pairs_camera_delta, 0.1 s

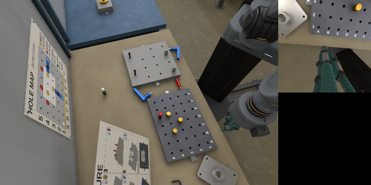R 338 133 631, 4 47 88, -90 -36 23, 14. Base. Camera 1606, -4 -47 -88

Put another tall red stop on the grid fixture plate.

position x=-26 y=+5 z=+0 rotation rx=+0.2 ry=+2.1 rz=+4.0 grip=-14 | base forward=+0 left=+0 turn_left=+0.0
